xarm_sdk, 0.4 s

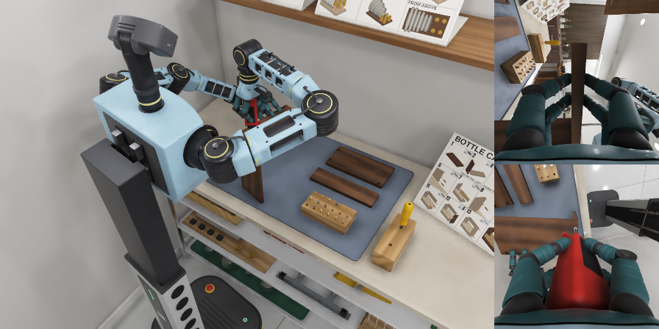R 357 -56 429, -4 1 -100, -100 7 4, 15, tips 20 -15 128, 19 17 129, -19 18 130, -19 -17 129. L 542 2 281, -7 -100 6, 2 6 100, 8, tips 18 13 130, 19 -12 130, -19 -12 130, -19 12 130. Base. Camera -395 -849 1291, 47 53 -71, 69 -72 -8
right.set_servo_cartesian([357.0, -56.5, 429.0, 177.6, 0.3, -94.2])
right.set_gripper_position(117)
right.move_thumb(20.1, -14.8, 127.6)
right.move_index(18.6, 16.8, 129.2)
right.move_middle(-18.6, 18.1, 129.6)
right.move_ring(-18.6, -17.1, 128.9)
left.set_servo_cartesian([541.9, 1.8, 281.1, 86.4, 0.8, -4.0])
left.set_gripper_position(64)
left.move_thumb(18.3, 12.8, 130.2)
left.move_index(18.6, -11.8, 129.8)
left.move_middle(-18.6, -12.4, 130.1)
left.move_ring(-18.6, 12.2, 130.2)
base.move(0.0, 0.0, 0.0)

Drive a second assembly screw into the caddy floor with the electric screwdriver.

right.set_servo_cartesian([359.2, -52.2, 419.6, 177.5, 0.2, -77.4])
right.set_gripper_position(2)
right.move_thumb(18.1, 13.2, 111.3)
right.move_index(18.6, -26.9, 95.5)
right.move_middle(-18.6, -26.6, 94.7)
right.move_ring(-18.6, 26.0, 95.7)
left.set_servo_cartesian([542.9, 3.2, 280.6, 86.1, 0.9, -3.9])
left.set_gripper_position(0)
left.move_thumb(18.0, -18.4, 110.9)
left.move_index(18.6, 32.8, 88.9)
left.move_middle(-18.6, 32.4, 92.1)
left.move_ring(-18.6, -32.8, 86.2)
base.move(0.2, -0.1, 0.0)
